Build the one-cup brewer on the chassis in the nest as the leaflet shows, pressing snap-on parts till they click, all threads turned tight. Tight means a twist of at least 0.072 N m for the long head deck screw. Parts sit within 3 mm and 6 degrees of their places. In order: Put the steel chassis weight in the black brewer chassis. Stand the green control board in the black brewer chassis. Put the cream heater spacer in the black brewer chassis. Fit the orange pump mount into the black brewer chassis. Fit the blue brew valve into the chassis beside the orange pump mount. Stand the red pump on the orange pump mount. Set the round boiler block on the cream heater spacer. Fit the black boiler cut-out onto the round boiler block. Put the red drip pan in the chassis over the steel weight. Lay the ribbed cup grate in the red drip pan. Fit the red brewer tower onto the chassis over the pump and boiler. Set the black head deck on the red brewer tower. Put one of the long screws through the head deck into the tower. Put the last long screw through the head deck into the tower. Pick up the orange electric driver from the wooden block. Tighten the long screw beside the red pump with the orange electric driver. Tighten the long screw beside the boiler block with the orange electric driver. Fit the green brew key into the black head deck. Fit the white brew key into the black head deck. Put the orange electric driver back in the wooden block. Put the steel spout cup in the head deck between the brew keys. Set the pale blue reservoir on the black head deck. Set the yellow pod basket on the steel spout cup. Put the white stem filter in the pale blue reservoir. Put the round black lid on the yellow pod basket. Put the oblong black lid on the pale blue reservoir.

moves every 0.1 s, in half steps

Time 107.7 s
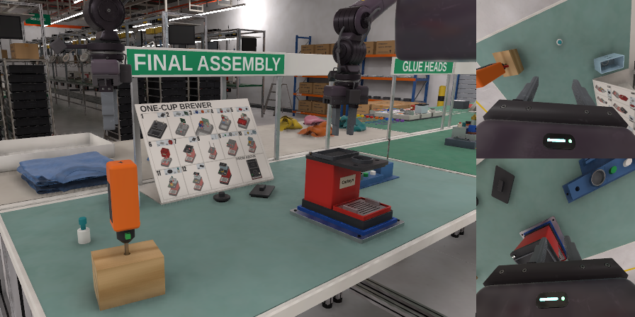C513 R575536516499600500597501526035e630425545 L437522447500600500478500598068e484435393

R601506580500538500500e639544523
R603506581501538498500e638550509
R604506582501540498500e633544491
R604506582500540500500
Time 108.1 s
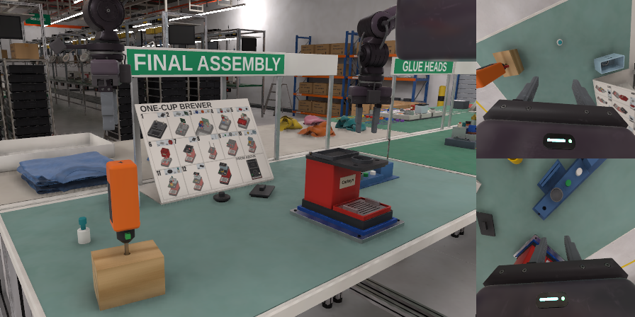C513 R597538534499600500600501496035e662434547 L437522447500600500478500598068e484435393

R604506582500540500500
R601504580500540500500
R599504579500540500500
R601506580501540498500
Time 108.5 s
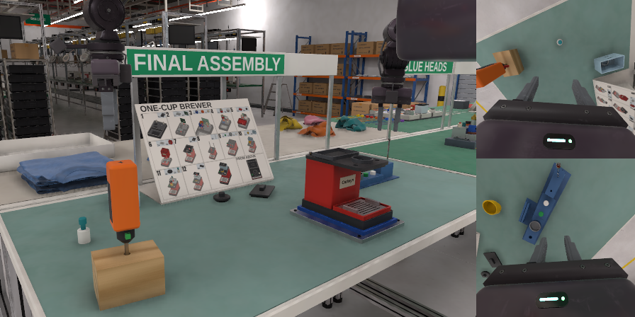C513 R620539552499600500594501465035e686439538 L437522447500600500478500598068e484435393

R602506583501540498500
R600506581500540500500
R601506580500540500500
R600508577501538498500
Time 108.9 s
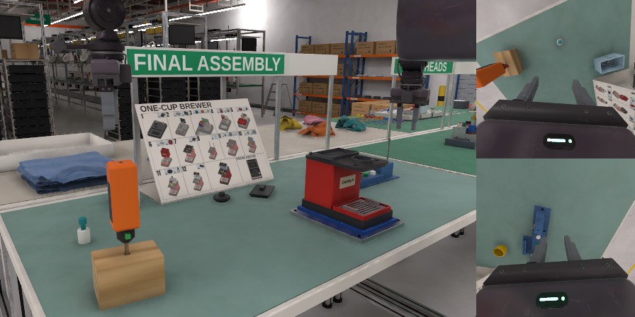C513 R642541571499600500579500438035e697442530 L437522447500600500478500598068e484435393

R583510564501532498500
R544514535503518499500
R511516509
hold
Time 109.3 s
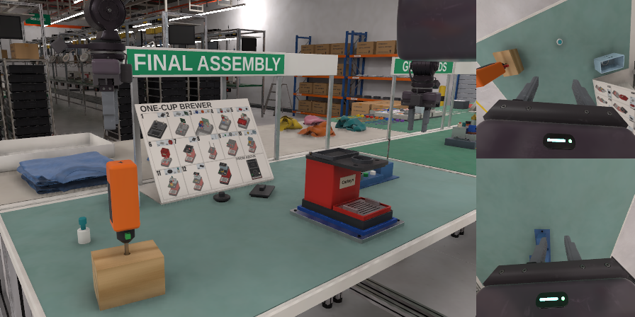C513 R653544580500600500568501427035e698443529 L437522448500600500478500598068e484435393

R498500496
hold
hold
hold
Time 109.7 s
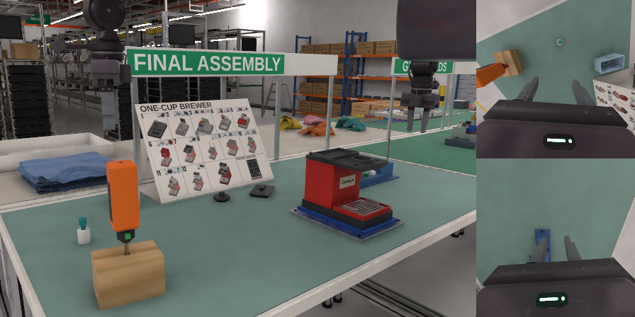C513 R653544580500600501569501427035e698443529 L437522447500600500478500598068e484435393

hold
R499500497
hold
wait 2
B499499503
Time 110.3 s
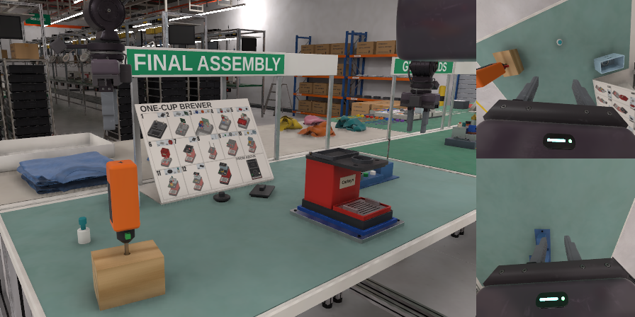C513 R653544580500600501569501427035e698443529 L437522447500600500478500598068e484435393

B494495515
R501498498 B487490532
L506496494500500500500 B480485548
B476482557
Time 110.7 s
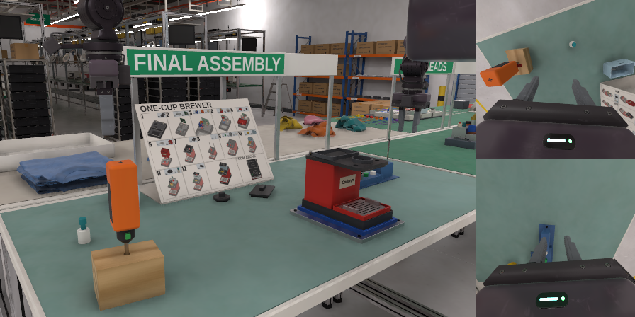C513 R644545581500600501575500434035e695443534 L441522430500600499469501595068e494435380

B476481558
B479483551
B484487539
B491493522
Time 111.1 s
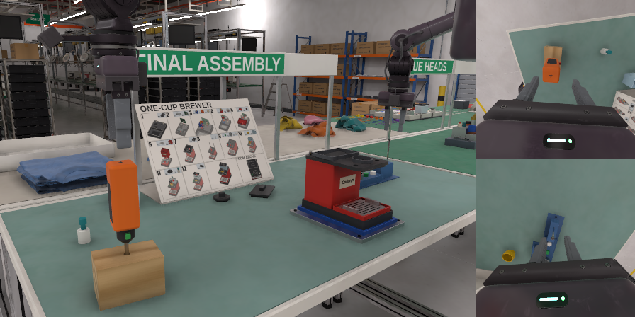C513 R633544581499600501584501446035e688443544 L456521400500600500455500589068e514435360

hold
hold
hold
hold
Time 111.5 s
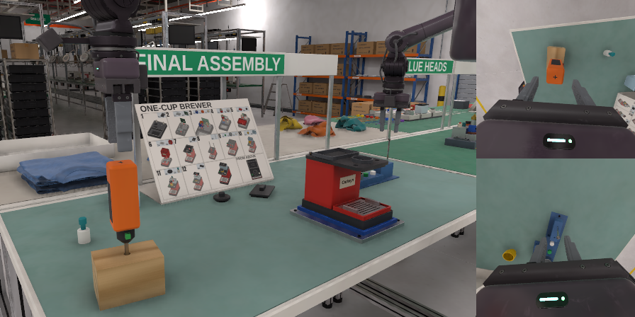C513 R630545582500600501585500447035e687443544 L456522399500600499454501589068e515435359

hold
hold
hold
hold
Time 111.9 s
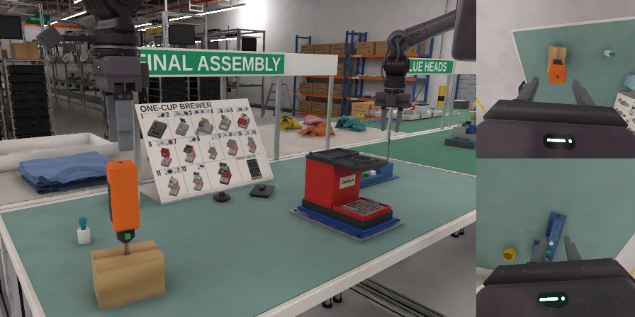C513 R631544582500600501585501447035e687443544 L457522398500600500454500589068e516435359

hold
hold
R505522496
R506544494498502499500
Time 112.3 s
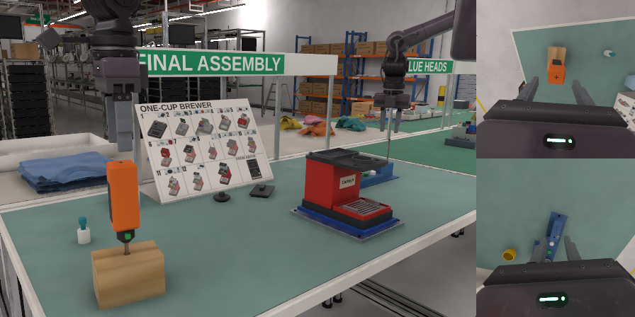C513 R631546582500600501585501447035e687443544 L456522399500600500454501589068e516435359

R505538496
R503520499500500500465
R501508498
hold
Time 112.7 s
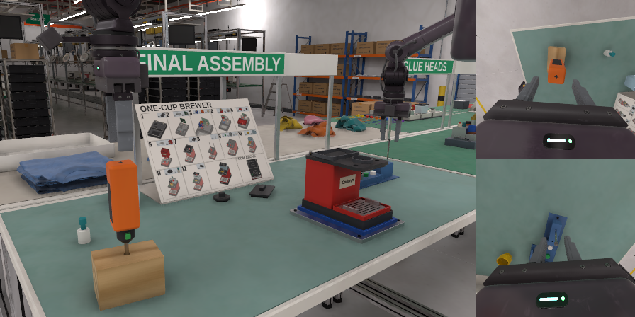C513 R632552581500600500584499446035e684444546 L456522399500600500454501589068e516435359

R501498498
hold
hold
R501494498
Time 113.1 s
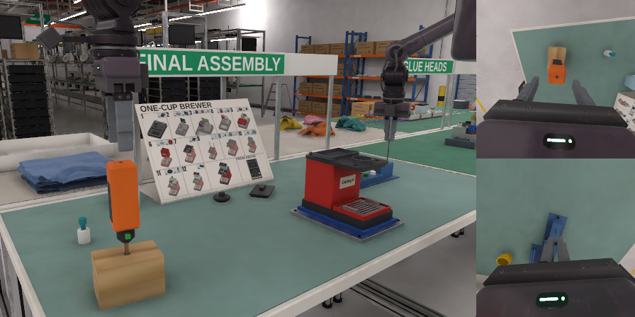C513 R631552581500600500584500447008e684444546 L456522399500600500454500589068e516435359

R501472498
R501446498
R503422499
R499410494500498500500
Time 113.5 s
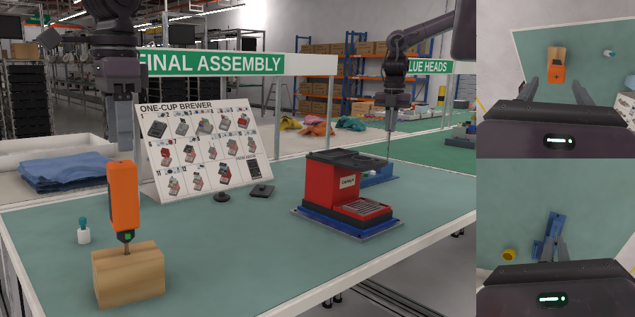C513 R631542582500600500585500447008e688443544 L456522399500600500454501589068e516435359

R481432474500490500500
R461462452500480500500
R441470432498468499500
R426466418498460499500
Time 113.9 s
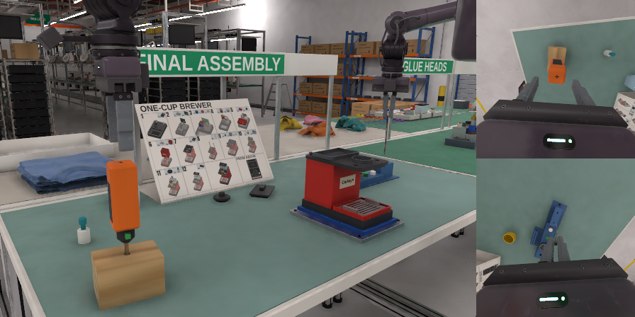C513 R625531574500600500590500456008e688442544 L456522399500600500454500589068e516435359

R422464409500458500500
R422462409500460500500
R424462410500460500500e432474526
R424462410499458502500e418454522
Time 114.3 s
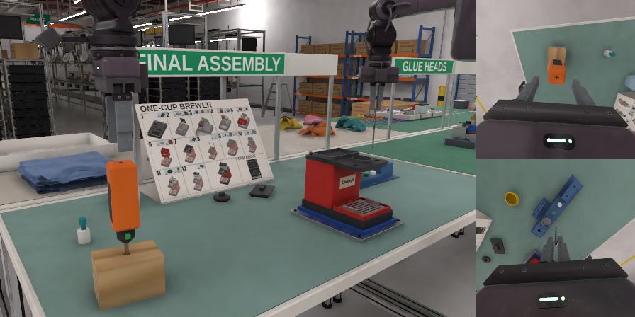C513 R606522552501600501600500491008e677438549 L456522399500600500454500589068e516435359

R424462410497458501500e411440518
R423462412497460501500e402438509
R423464412500460500500e398430500
R425464413500458500500e393438490
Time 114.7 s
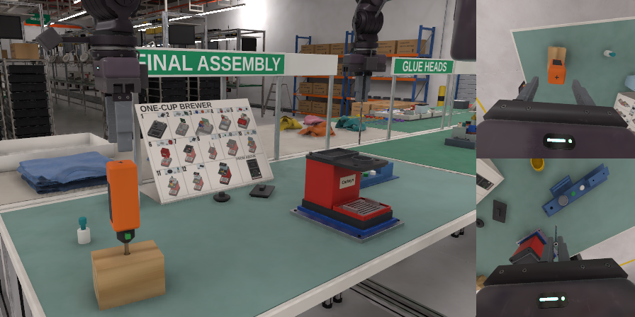C513 R588514533500600501597500522008e656424550 L456522399500600499454501589068e516435359

R426462411500458500500e395454484
R426464411499458502500e397464476
R427478414497458501500e395472467
R431494419497462501500e399484465
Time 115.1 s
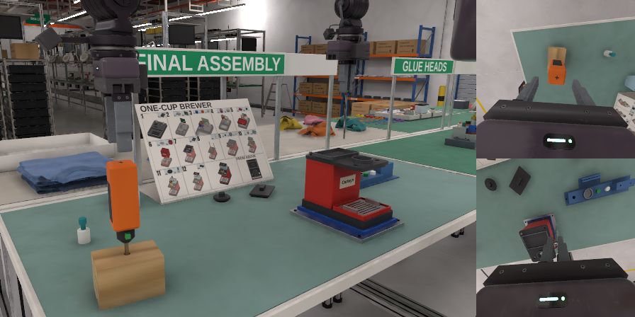C513 R571507513501600501585499553008e634415545 L456522398500600500454500589068e516435359

R458510450499476502500
R489516484
R504512500
hold
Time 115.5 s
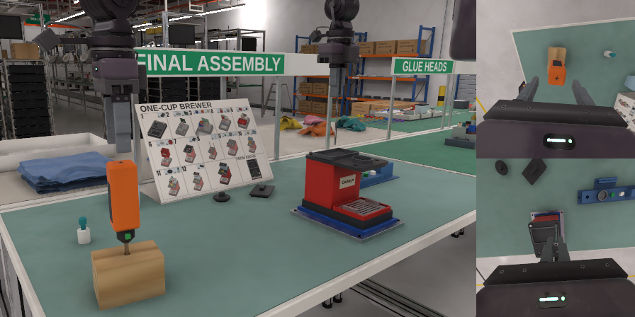C513 R565510506500600500579500561008e625415542 L456522398500600500454500589068e516435358

hold
hold
R500508500
R500518500501500503500
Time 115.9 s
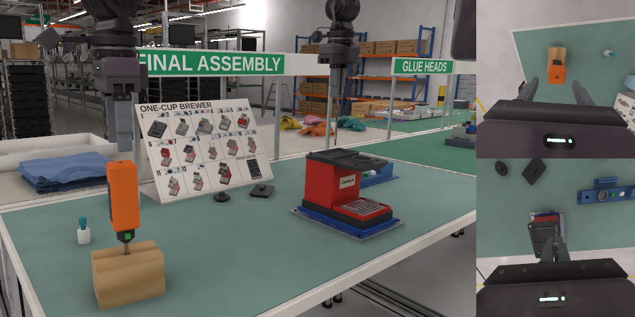C513 R565510507500600500579500561008e625416542 L456522399500600500454500589068e516435359

R503518499
R504512500
R506508501
R504508500
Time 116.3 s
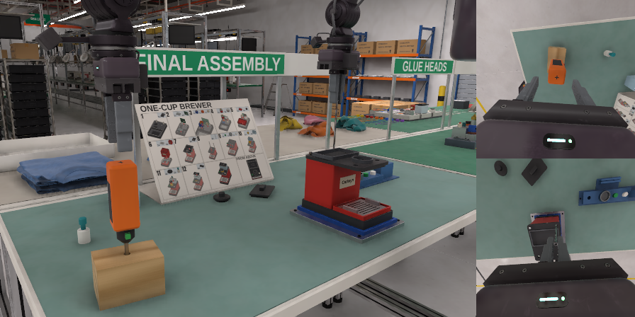C513 R565514506499600500579501561008e625418543 L456522399500600500454500589068e516435358

hold
hold
hold
hold
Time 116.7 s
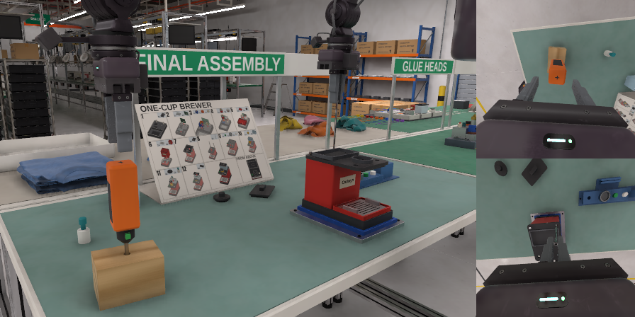C513 R565514506499600500579501561008e624418543 L456522398500600500454500589068e516435359

R504498500
R503490499
R503488499
hold
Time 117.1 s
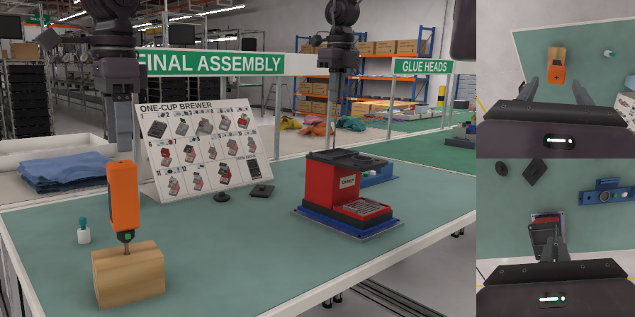C513 R565513506499600500579501561008e625417543 L456522399500600500454501589068e516435359

hold
hold
hold
hold
R503500502
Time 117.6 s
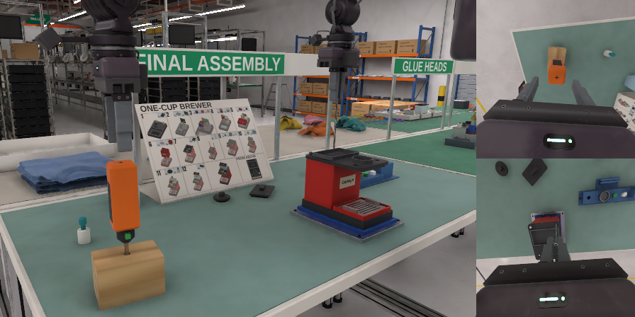C513 R565513506499600500579501561008e625417543 L456522399500600500454500589068e516435358

hold
hold
R504498500
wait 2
R506500501
R508500503
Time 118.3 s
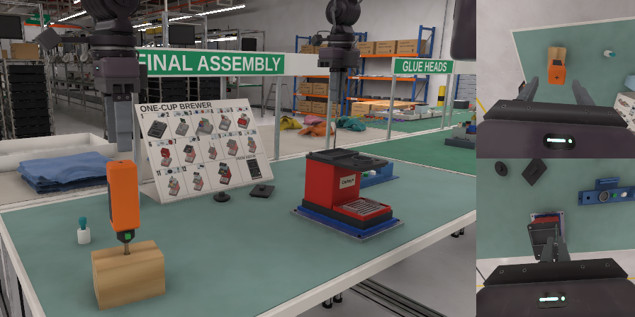C513 R565513507499600500579501561008e625417543 L456522398500600500454500589068e516435358

R507504500
R504508500
R504510500
R503508499
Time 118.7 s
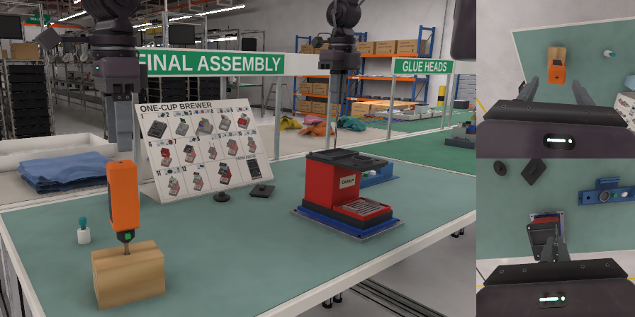C513 R565514507499600500579501561008e625418543 L456522398500600500454500589068e516435358

hold
R504506500
hold
hold
R503498502
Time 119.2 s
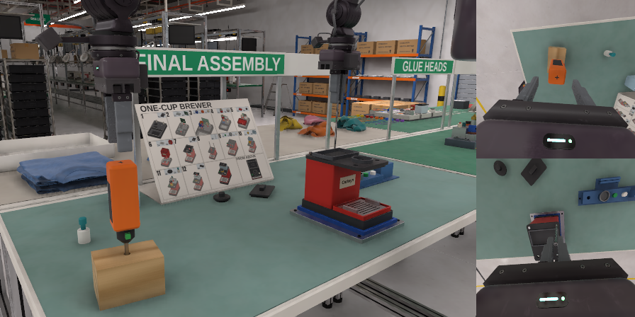C513 R565514507499600500579501561008e625418543 L456522398500600500454500589068e516435359

R503490502
R503488499
hold
hold
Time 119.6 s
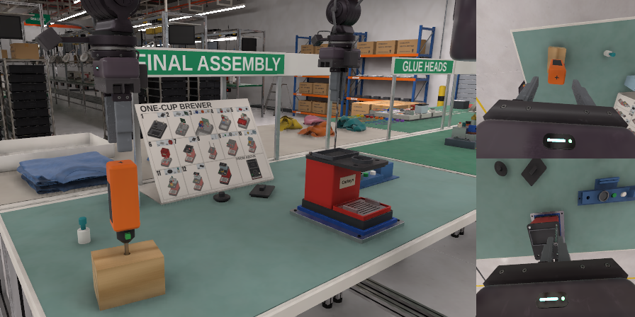C513 R565513507499600500579501561008e625417543 L456522399500600500454500589068e516435358

hold
hold
R503500499499500502500
R503504499
R503508499
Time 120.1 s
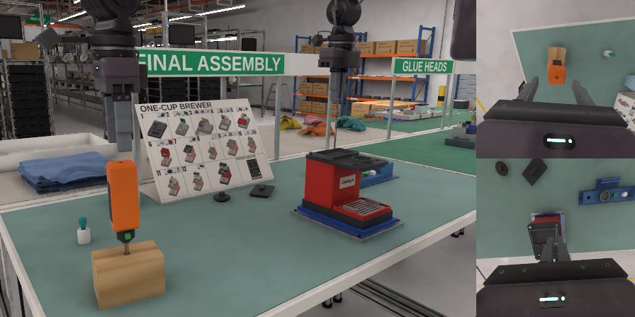C513 R565513507498600500579501561008e626418543 L456522398500600500454500589068e516435358

R503510499
R504508500
R504504500
hold
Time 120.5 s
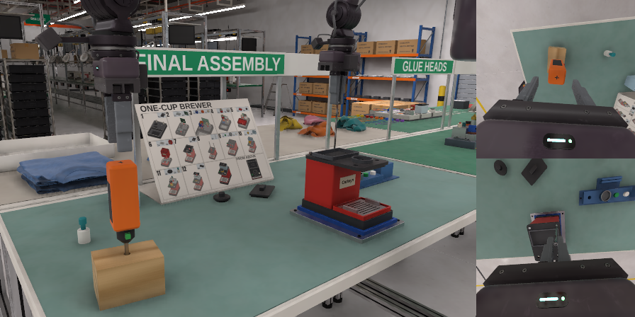C513 R565515506498600500579501561008e625419544 L456522398500600500454500589068e516435358

hold
R503520502 L503518502
R503542502 L502538504
R502560501e478526498 L501544506502502501500
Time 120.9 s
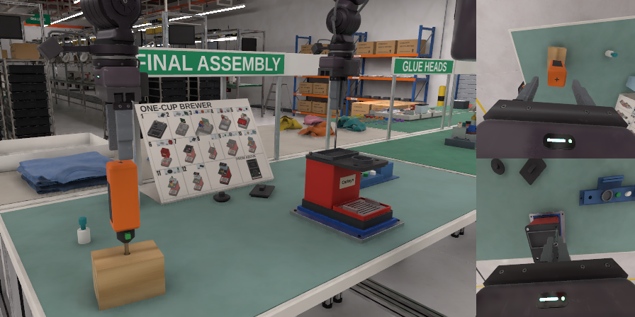C513 R565520507498600500579501561008e624421544 L456526399500600500454501589068e515436360

R502570501e477532500 L501540503
R503574499e475540498 L504538498500500500500
R504574500e474540496 L506538499
R504566500 L504538500
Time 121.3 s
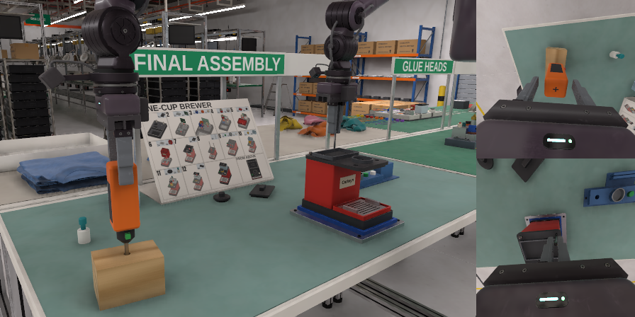C513 R565536507499600500579501561008e619429544 L456536399500600500454500589068e514440361

R504554500 L504538500
R503536502 L504538500
R502518501 L503536502
R503506499 L503528499
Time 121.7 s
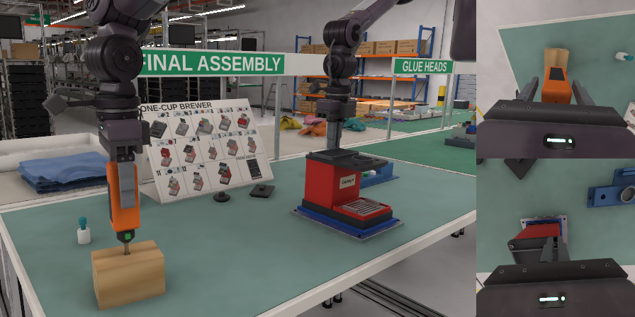C513 R565545507498600500579501561008e617434543 L456545399500600500454500589068e513443363

L503518499
L504508500
L504500500
hold
hold
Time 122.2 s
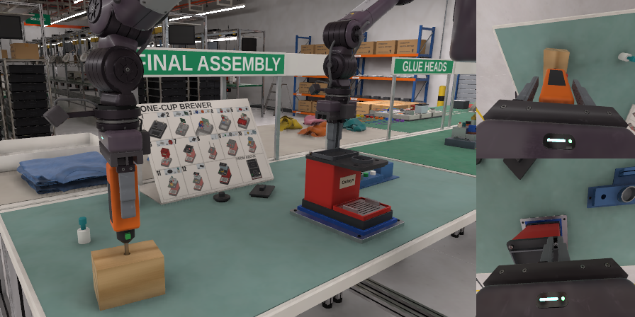C513 R565545507498600500579501561008e617434543 L456548399500600500454500589068e513444364

hold
hold
L504496500
L506496501
hold
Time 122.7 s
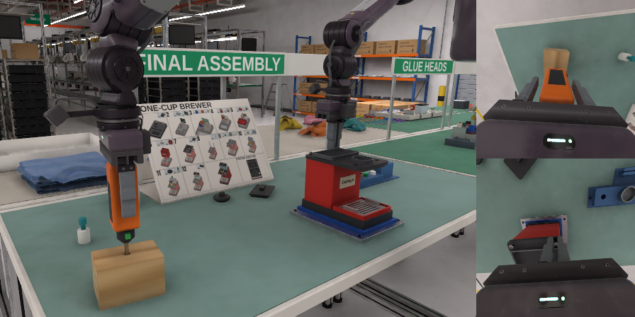C513 R565545507498600500579501561008e617434543 L456548399500600500454500589068e513444364

hold
hold
R504500500500500500510 L503498499500500500460
R504500500500500500506 L503498499500500500460
L504498500500500500460
